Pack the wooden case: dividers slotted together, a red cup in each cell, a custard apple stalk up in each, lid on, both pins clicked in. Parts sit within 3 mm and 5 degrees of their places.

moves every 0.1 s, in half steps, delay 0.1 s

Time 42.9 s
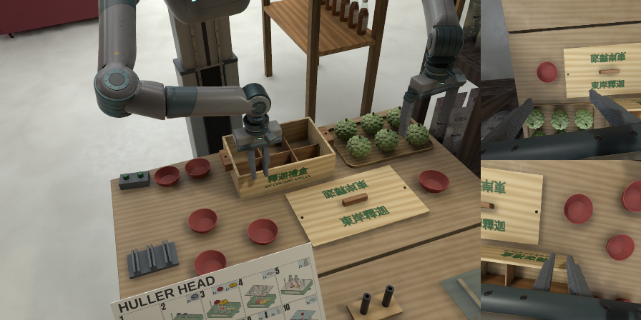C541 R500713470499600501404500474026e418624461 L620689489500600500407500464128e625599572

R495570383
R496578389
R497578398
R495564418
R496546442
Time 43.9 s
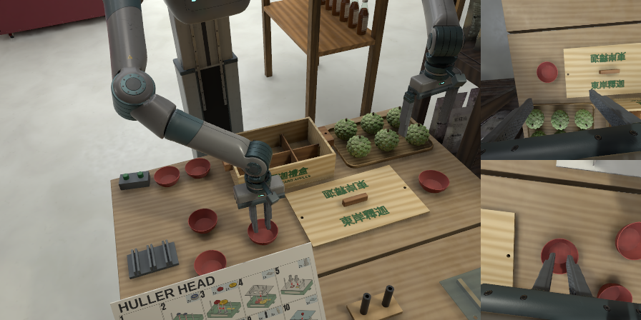C541 R499733439500600500404500474026e426629465 L620689489500600500407500464128e625599572

R502528502498500500500
R504540503
R502538502
R500526502
hold
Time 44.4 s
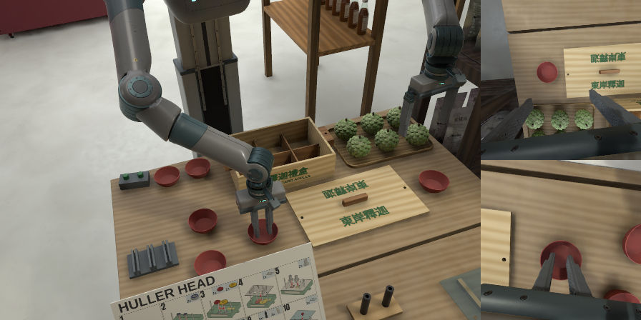C541 R500739439500600500404500474026e429632467 L620689489500600500407500464128e625599572

hold
hold
R498498500500500500520
hold
hold
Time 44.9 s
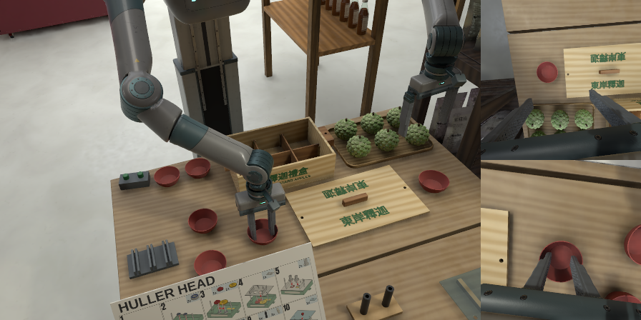C541 R500741439500600499404500474043e429633467 L620689489500600500407500464128e625599572

hold
R499494504500500500507
R501480506
R506462513
R520440534
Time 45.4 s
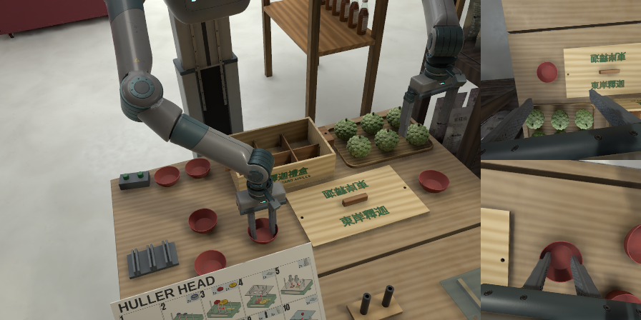C541 R500739440500600499404500474044e429633467 L620689489500600500407500464128e625599572

R535426563
R551418585
R557418596
R563420601
R562420603
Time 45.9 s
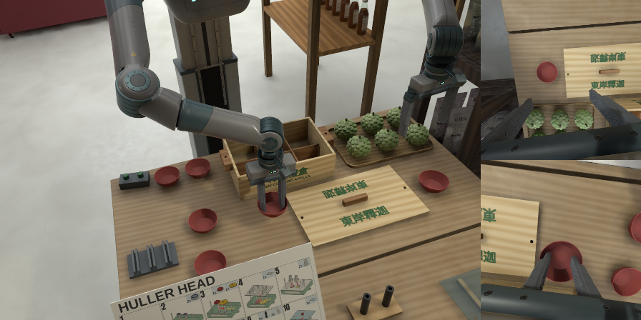C541 R510724454500600499404500474045e429627464 L620689489500600500407500464128e625599572

R562428605
R565436610e559496513
R566454614
R571472619
R573486621
